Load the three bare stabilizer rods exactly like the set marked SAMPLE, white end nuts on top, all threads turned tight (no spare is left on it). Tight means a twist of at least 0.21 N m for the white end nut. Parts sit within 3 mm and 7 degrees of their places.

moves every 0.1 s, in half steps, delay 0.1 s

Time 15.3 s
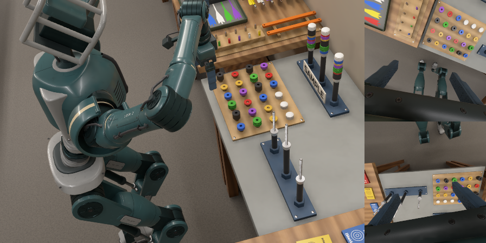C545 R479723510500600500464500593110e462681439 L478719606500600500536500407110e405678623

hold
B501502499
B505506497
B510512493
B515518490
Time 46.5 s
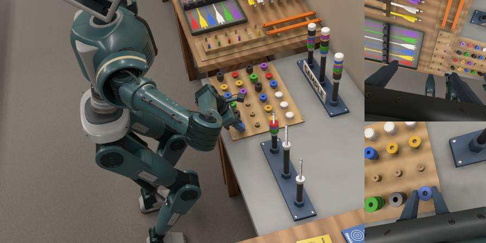C545 R502810535547588510521500402028e476729462 L504719670500600500521500402110e431683681

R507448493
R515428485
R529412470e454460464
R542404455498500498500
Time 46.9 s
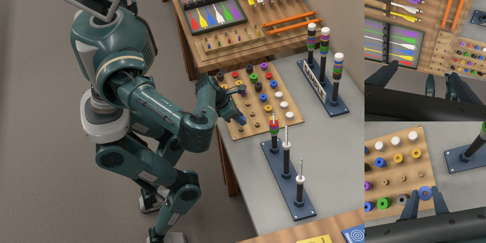C545 R504797533546588510521500402028e471725458 L504719670500600500521500402110e431683681

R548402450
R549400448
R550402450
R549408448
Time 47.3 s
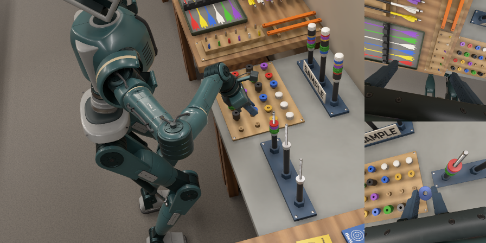C545 R515775522547588510521500402018e459720449 L504719670500600500521500402110e431683681

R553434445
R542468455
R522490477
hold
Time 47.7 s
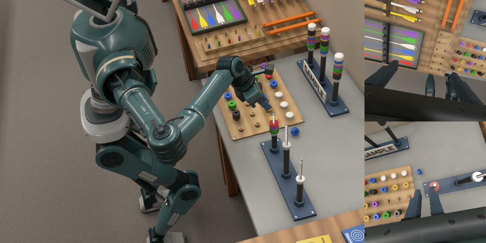C545 R524763512546588510521500402017e454719447 L504719670500600500521500402110e431683681

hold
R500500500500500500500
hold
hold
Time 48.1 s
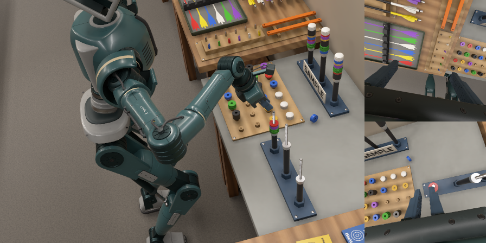C545 R524763512547588510521500402017e454719447 L504719670500600500521500402110e431683681

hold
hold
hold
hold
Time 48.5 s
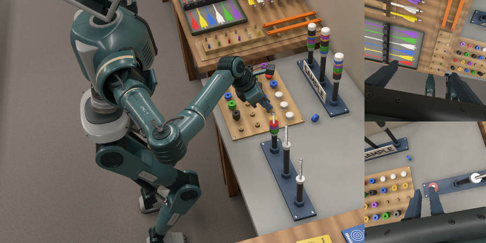C545 R524763512547588510521500402017e454719447 L504719670500600500521500402110e431683681

hold
R502494502496494503527
R507492507489484504500
R521508516479470508500
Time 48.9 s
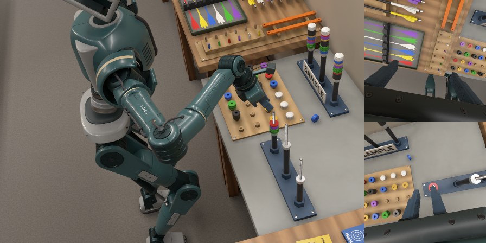C545 R525762512545589510524498403027e454719447 L504719670500600500521500402110e431683681

R533528526470458512500
R545544532462448513500
R550548537458442516500
R552550537456438516500
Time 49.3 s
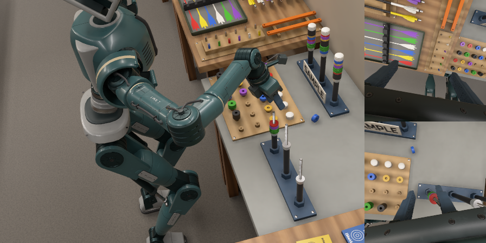C545 R532769518535594501555480419044e466714455 L504719670500600501521500402110e431683681

R552550537454436517500e576484587
R554550537454436517500e571490596
R554550537456438514500e564500600
R553552535456436514500
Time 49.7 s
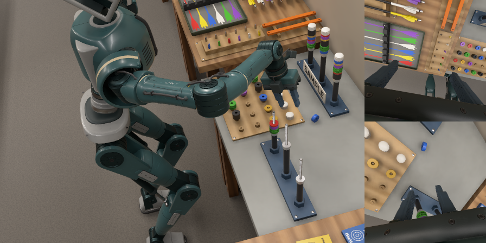C545 R543778525526595485585470457044e484711475 L504719670500600501521500402110e431683681

R553554533456436516500
R553556533456436516500
R553558531456438514500
R550556529456438514500
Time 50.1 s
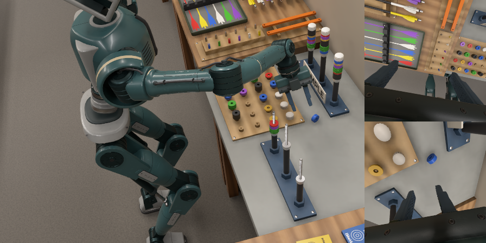C545 R554790532525591466597477510044e494716497 L504719670500600501521500402110e431682681

R546554526458440514500
R536542520467454510500
R525528514481470506500
R513514506490486502500
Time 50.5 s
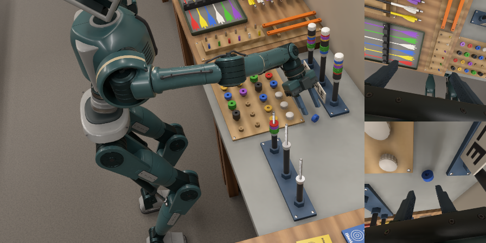C545 R564801538533581452585497553044e497725516 L504719670500600500521500402110e431682681

R504504501
hold
hold
hold
hold
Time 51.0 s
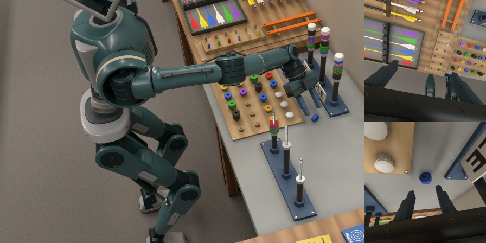C545 R565802539535579450581500558044e497727519 L504719670500600500521500402110e431683681

R504510501502498500500
R507524503504498499500
R506536501
R504538501502498500500
R500532502
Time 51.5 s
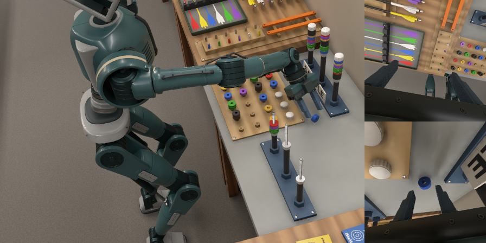C545 R567807539536580452581499559044e497730520 L504719670500600500521500402110e431683681

R500520500
R500514500
R500510500
R500506500
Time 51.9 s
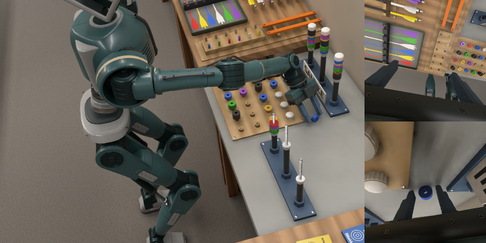C545 R567811539536580453580499560044e497734521 L504719670500600500521500402110e431683681

hold
hold
R500500500500500502473
hold
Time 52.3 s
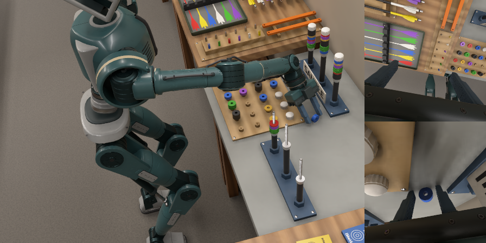C545 R567813540536580453580499560044e497734521 L504719670500600500521500402110e431683681

hold
hold
hold
hold
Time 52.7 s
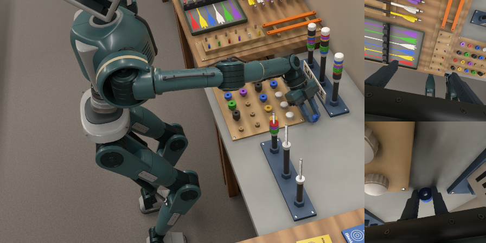C545 R567813539536581453580499560026e497734521 L504719670500600500521500402110e431683681

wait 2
R500488500
R500474500502502498500
R500456500509510496500
R496446501519518492500
R483444495530526488500
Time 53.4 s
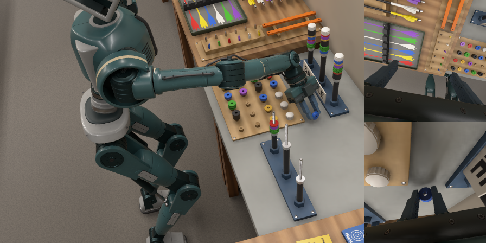C545 R567807539536581454582496557026e497731519 L504719670500600500521500402110e431683681

R464444484540536486500
R444442474552548482500
R429440467561554478500e458450355
R422438462567558477500e438462347
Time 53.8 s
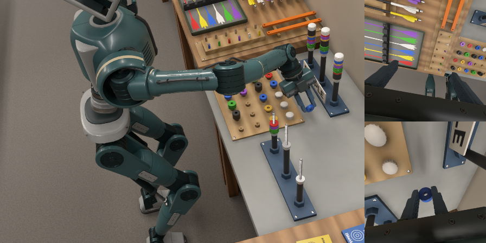C545 R559796536535589470592473529026e495719499 L504719670500600500521500402110e431683681

R421436460567558477500
R421436460565558478500
R421436458567560477500
R425434457567560477500
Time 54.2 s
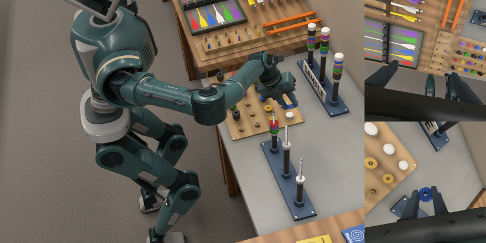C545 R542782528546589498585456472026e479715467 L504719670500600500521500402110e431682681

R427434457567558477500
R427434457565558478500
R430438454561556478500
R451452448553548480500
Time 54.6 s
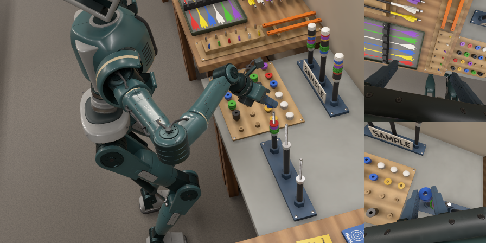C545 R526768519564575516554471421026e453723446 L504719670500600500521500402110e431682681

R475470446544538484500
R495488454532528488500
R506498468521518492500e458522496
R507502482509510496500
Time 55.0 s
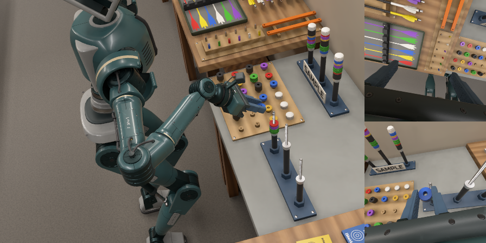C545 R519761509578560518525496403026e431730439 L504719670500600500521500402110e431682681

hold
R502500500500500500500
R500500500
hold
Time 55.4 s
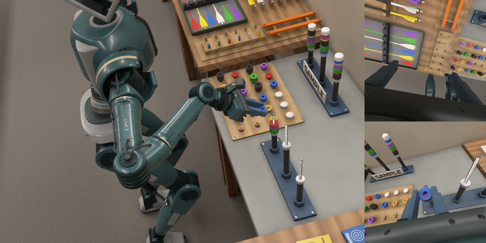C545 R520761506579558517521500402026e429732439 L504719670500600500521500402110e431683681

R500500500
R507500503
R517502505
R530504507
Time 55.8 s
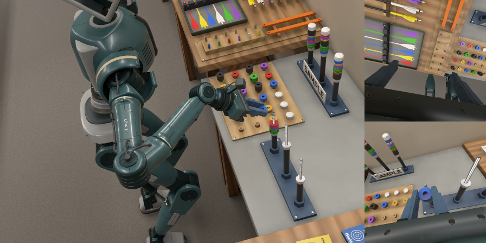C545 R520761507579558517521500402026e429731439 L504719670500600500521500402110e431683681

R536504507
R530504507
R519504505
R511504502
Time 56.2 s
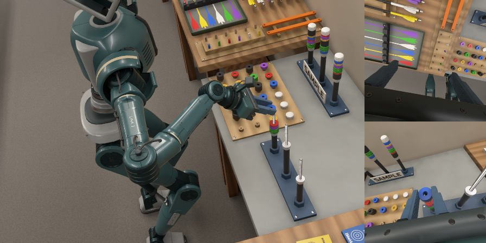C545 R527762508579559517521500402026e436729440 L504719670500600500521500402110e431683681

R504506499
R500510500
R498518500
R498534500
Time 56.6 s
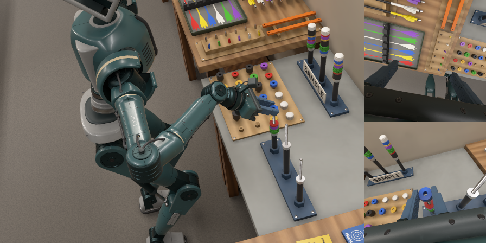C545 R528763508579558517521500402026e437728440 L504719670500600500521500402110e431683681

R500550500
R500552500
R500542500
R500526500
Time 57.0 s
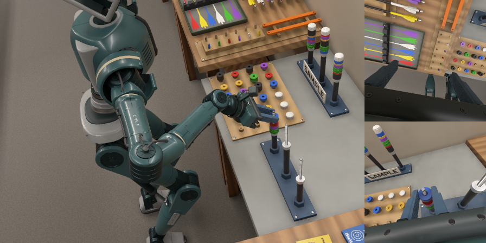C545 R528771508579558517521500402026e439728441 L504719670500600500521500402110e431683681

R500510500502500500518
R500502500
hold
hold
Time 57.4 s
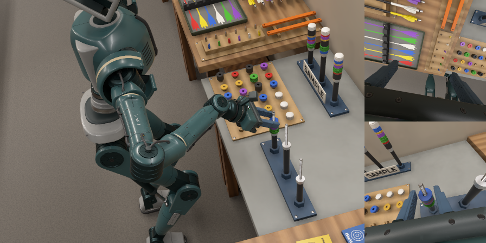C545 R528776508580558517521500402041e439729441 L504719670500600500521500402110e431683681

hold
hold
R487498498
R473494495
R453496497
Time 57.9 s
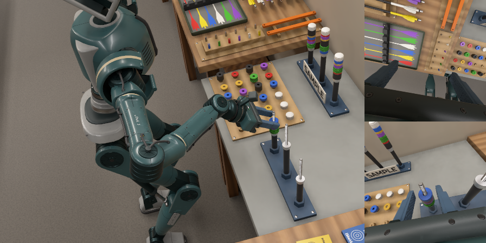C545 R527776508580558517521500402044e438729441 L504719670500600500521500402110e431683681

R440502505498500502500
R446524528496500513500
R463546554496500521500
R495560572495500525500
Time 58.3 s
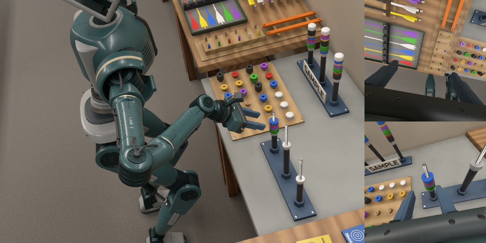C545 R516777510577561517521500402044e433730440 L504719670501600500521500402110e431683681

R525562581493500530500e654470562
R547560585494500532500e656466580
R556556583493500530500e638470596
R555550575495500527500
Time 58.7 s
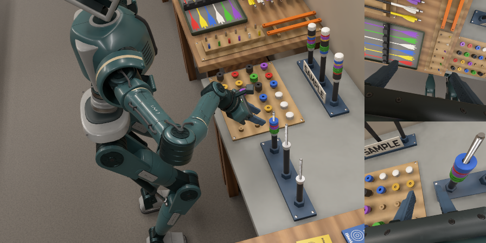C545 R520790527563576514521500402044e463724452 L504719670501600501521500402110e431682681

R547542564497498525500
R531530547497498519500
R520516529498500511500
R509508513
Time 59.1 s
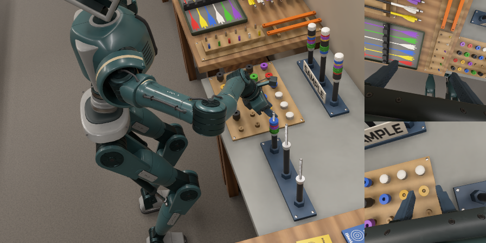C545 R531800540548587511521500402044e482722469 L504719670500600501521500402110e431682681

hold
hold
hold
R500510500
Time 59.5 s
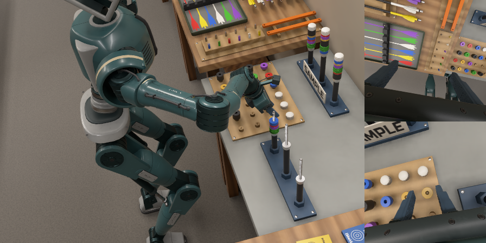C545 R532801542547588510521500402044e483722471 L504719670500600500521500402110e431682681

R500522498
R500536498
R500544500e509516513
R500536500
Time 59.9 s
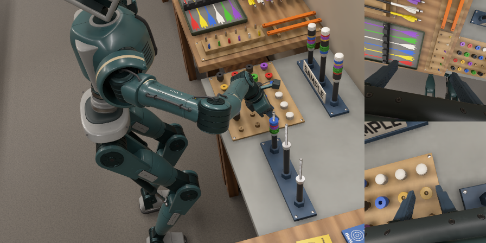C545 R532806542547588510521500402044e484725472 L504719670500600500521500402110e431682681

R500520500
R500508498
hold
R500500500
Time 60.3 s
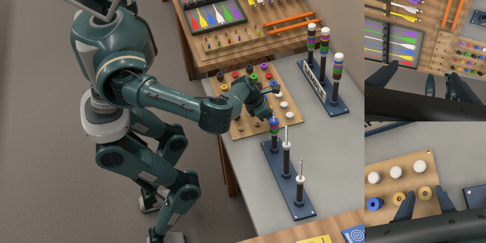C545 R532810541547588510521500402044e485727473 L504719670500600500521500402110e431683681

R500500500500500500472
hold
hold
hold
hold
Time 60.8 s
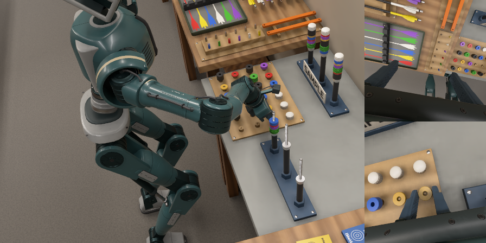C545 R532810541547588510521500402029e485727473 L504719670500600500521500402110e431683681

hold
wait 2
R500486500
R498470500
R495444493
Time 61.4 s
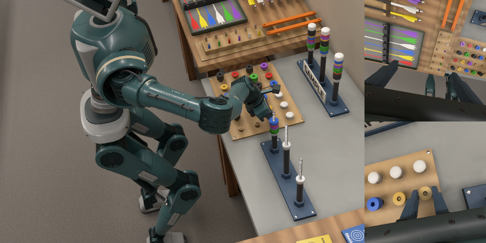C545 R532809541547588510521500402028e484726473 L504719670500600500521500402110e431683681

R486422482
R477404466e456456449
R467398453e442456440
R461394446
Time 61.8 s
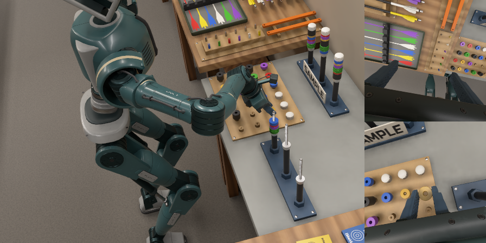C545 R529794538547588510521500402028e478719466 L504719670500600500521500402110e431683681

R463396444498500500500
R468404437
R476414429
R493440418
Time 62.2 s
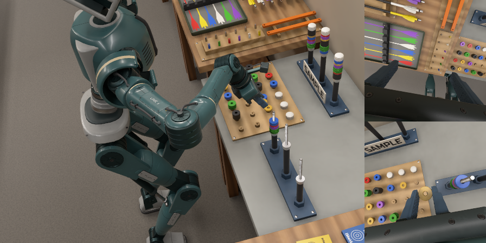C545 R521771525547588510521500402028e463715452 L504719670500600500521500402110e431683681

R508468415
R516490434
R513498459
R506500480
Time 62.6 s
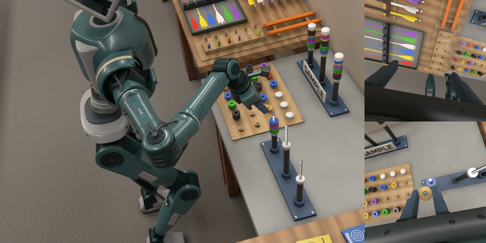C545 R521763509546588511521501402028e449721445 L504719670500600500521500402110e431683681

hold
hold
hold
R506502501
R513502502
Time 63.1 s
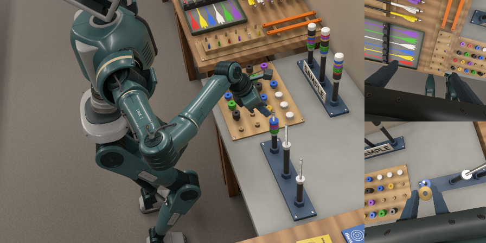C545 R522763507546588510521500402028e448722444 L504719670500600500521500402110e431683681

R521504504
R526506507
R523506506
R515504503
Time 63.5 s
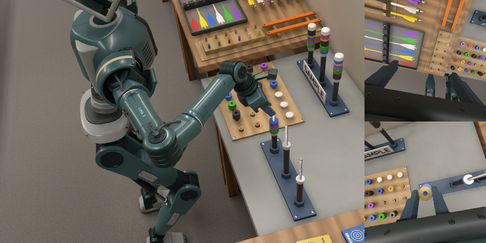C545 R526764508546588510521500402028e451720445 L504719670500600500521500402110e431683681

R506504501
R502506500
R500510500
R500516500
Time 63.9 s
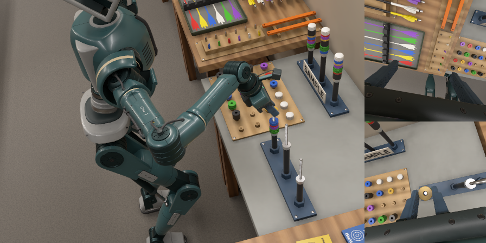C545 R528765508547588510521500402028e453720446 L504719670500600500521500402110e431683681

R500526500e498498498
R500536500
R500534500
R498530500
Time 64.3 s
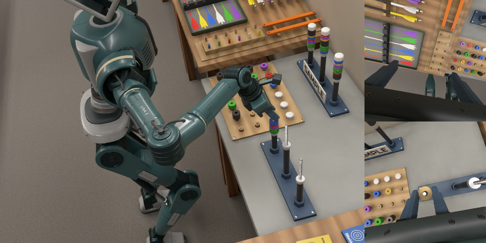C545 R528770508547588510521500402028e453720446 L504719670500600500521500402110e431682681

R500518500
R500508500500500500516
R500504500
hold
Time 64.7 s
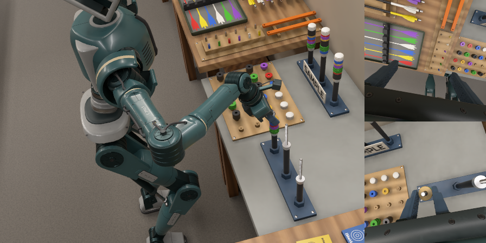C545 R528775508547588510521500402028e453721446 L504719670500600500521500402110e431682681

R500500500
hold
hold
R487496496
R473494495
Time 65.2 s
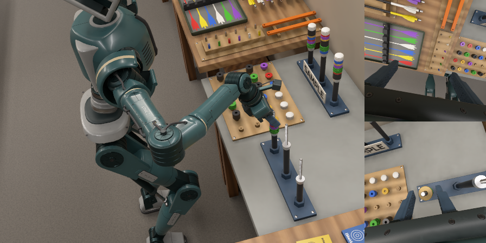C545 R528775508546588510521500402044e453721446 L504719670500600500521500402110e431682681

R453496501
R439504514
R440522540
R451540566
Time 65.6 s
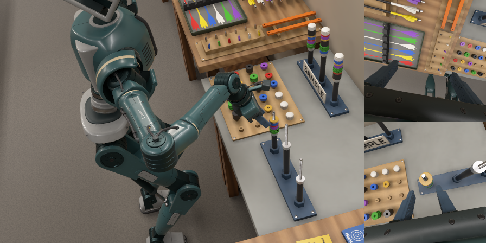C545 R519774509547588510521500402044e447723443 L504719670500600500521500402110e431682681

R458554587e574476537
R459560595e596472555
R459560597
R459560595
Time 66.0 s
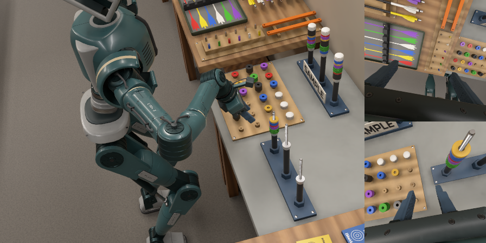C545 R509785526547588510521499402044e461720451 L504719670500600500521500402110e431683681

R464554588502500502500
R469546575e574516582
R477532551
R486518531
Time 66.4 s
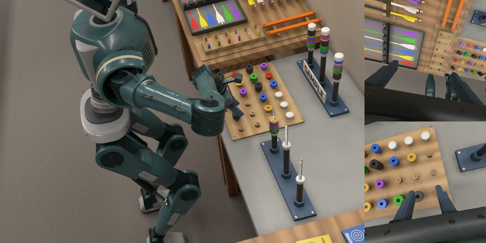C545 R501797545547588510521500402044e482722469 L504719670500600501521500402110e431682681

R495508515
hold
R500500500
hold
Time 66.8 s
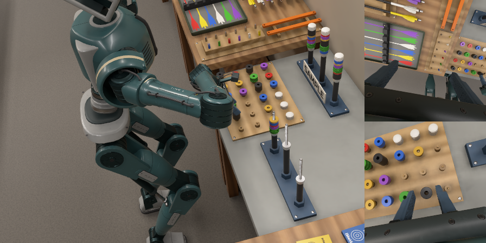C545 R499799549547588510521500402044e486723475 L504719670500600500521500402110e431682681

R500502500
R500510500
R500522500
R500536500
R500544500
